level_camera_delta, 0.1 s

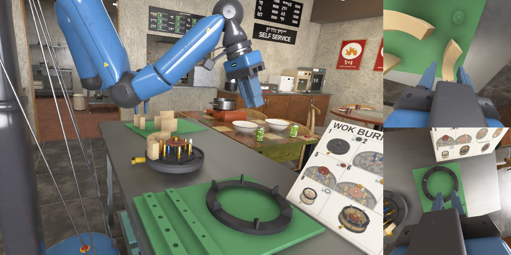R 169 81 580, 40 91 -3, 41 -21 -89, 22. L -293 299 1349, 1 100 0, -79 1 -62, 52. Base. Camera 1226, 2 27 96, 100 -7 0

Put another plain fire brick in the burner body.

R500500500500500500501 L500506498 B500500500
